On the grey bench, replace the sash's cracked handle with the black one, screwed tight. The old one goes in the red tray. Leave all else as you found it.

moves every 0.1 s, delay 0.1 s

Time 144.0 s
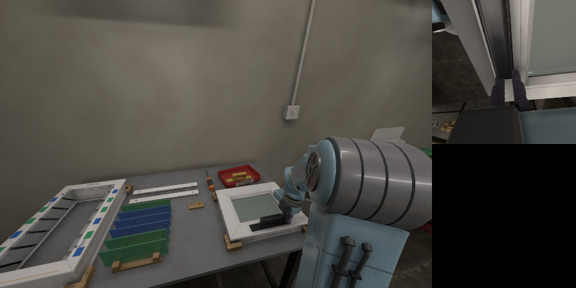C524 R571629350500600500467500594012e546530288

hold
hold
R500500501500507500488
R499500501500516500500
R499500501500531500500
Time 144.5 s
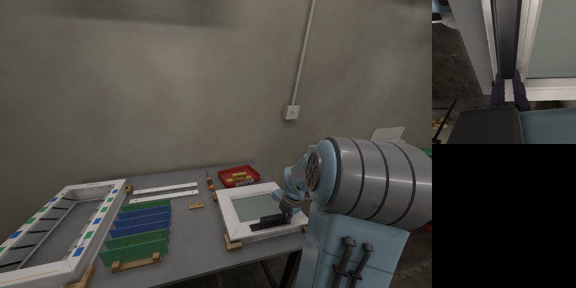C524 R571629350500600500467500595010e546530288

R498500500501544501500
R498500500501550501500
R498500500500551500500
R498500500500550500500
R498500500500550501500
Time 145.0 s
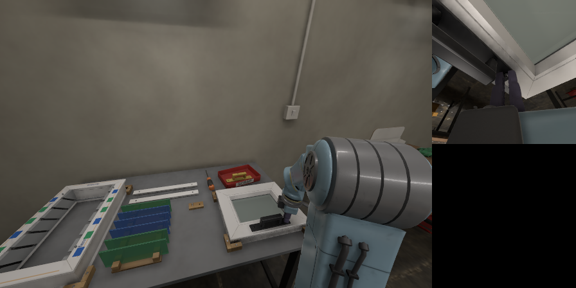C524 R571629350500600500540500592007e545530288

R498500501500551501500
R498500501500550501500
R498500501499550501500
R499501501499551501500
R499501501500551501500
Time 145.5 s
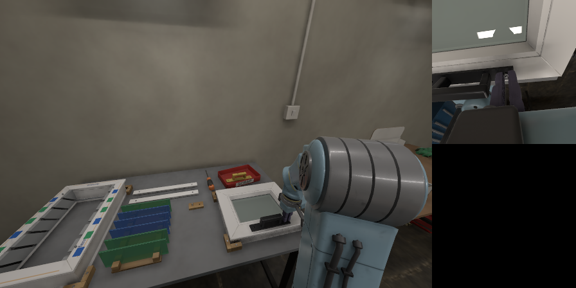C524 R570629351500600500599500510007e543530289

R499501501500550501500
R499501501500551501500
R500501501499550501500
R500501501500551501500
R500501501500552501500
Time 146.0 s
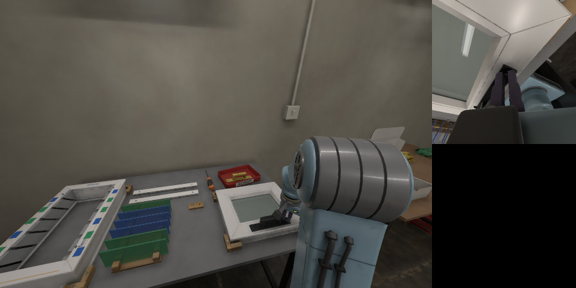C524 R571629352501600500574500432007e542531291

R500501501500552501500
R500501500500553501500
R501501500500553501500
R501501500501553502500e493501505
R501501500501554501500
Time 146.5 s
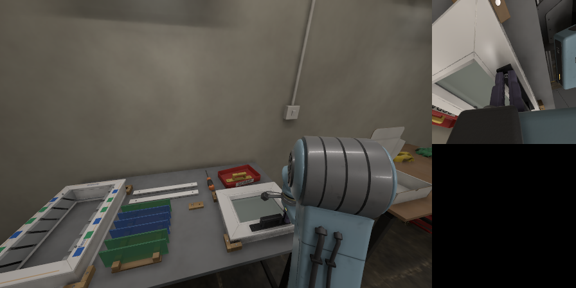C524 R572629352501600500474500404007e539531293

R500501499500552501500
R500501499500553501500
R500501499500551501500
R500501499500547500500
R500501499500535500500
